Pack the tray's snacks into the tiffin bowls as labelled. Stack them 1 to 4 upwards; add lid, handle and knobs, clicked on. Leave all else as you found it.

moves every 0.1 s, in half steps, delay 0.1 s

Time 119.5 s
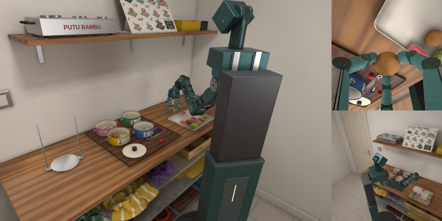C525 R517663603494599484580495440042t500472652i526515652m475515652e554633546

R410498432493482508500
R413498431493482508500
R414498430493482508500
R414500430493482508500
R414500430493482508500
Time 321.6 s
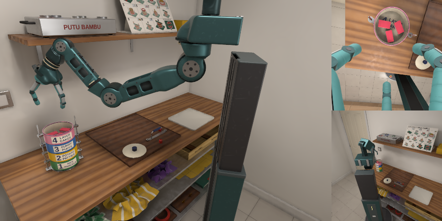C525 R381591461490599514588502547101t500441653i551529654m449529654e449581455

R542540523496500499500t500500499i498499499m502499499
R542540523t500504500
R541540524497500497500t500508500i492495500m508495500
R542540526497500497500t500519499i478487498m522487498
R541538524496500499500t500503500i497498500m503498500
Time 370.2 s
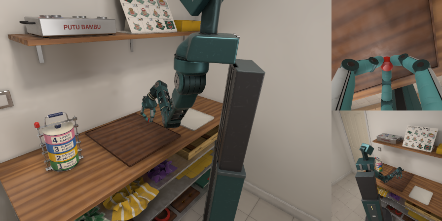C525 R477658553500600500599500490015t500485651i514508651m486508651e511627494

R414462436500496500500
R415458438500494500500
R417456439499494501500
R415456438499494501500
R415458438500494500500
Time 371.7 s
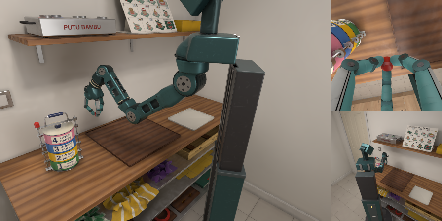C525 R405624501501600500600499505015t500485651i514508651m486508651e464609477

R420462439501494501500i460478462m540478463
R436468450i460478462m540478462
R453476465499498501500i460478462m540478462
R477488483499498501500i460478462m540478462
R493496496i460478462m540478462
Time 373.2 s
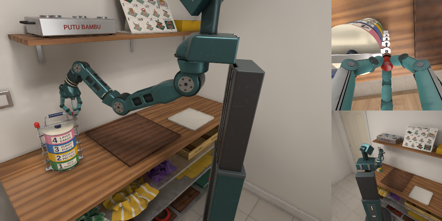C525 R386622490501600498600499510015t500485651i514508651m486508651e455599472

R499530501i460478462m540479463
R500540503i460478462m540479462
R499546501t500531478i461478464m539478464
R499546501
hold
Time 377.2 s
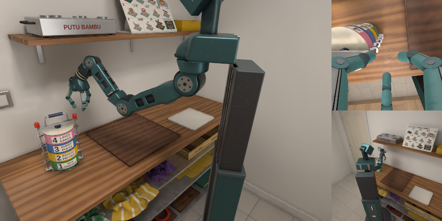C525 R395613499492600501599508510049t500467652i528516652m472516652e460603479

R538500533504500510500t500498500i503501500m497502500
R540502534503500508500t500495500i505503500m495503500
R540502534503500508500t500498500i502501500m498501500
R541502535503500508500t500494500i505503500m496503500
R542502537503500508500t500497500i502501500m498501500
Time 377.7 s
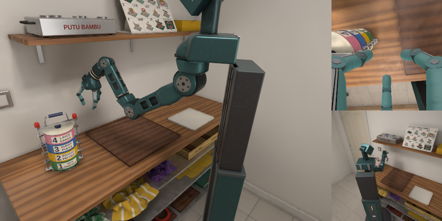C525 R405613508483598505598516510060t500462652i533519652m467519653e469610484

R540500537503500508500t500496500i503502500m497502500
R534502531503500508500
R521500518
hold
hold
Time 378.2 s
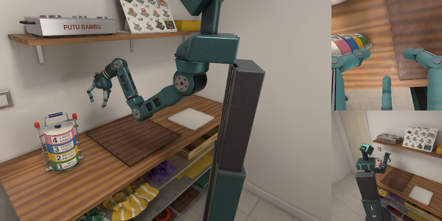C525 R414613516477597507597522510068t500458652i536521652m464521653e475613487

hold
hold
hold
hold
hold
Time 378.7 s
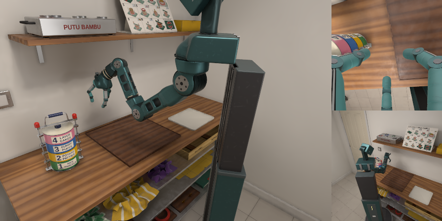C525 R414613515477597507597522510068t500457652i536521652m464521653e475613487

hold
hold
hold
hold
hold
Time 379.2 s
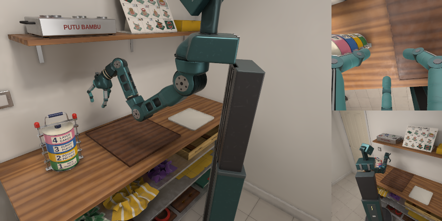C525 R413613515477597507597522510068t500457652i536521652m464521653e475613487

hold
hold
hold
hold
hold
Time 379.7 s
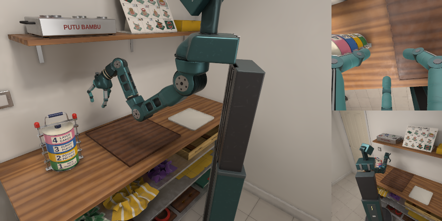C525 R414613515477597507597522510068t500457652i536521652m464521653e475613487

done
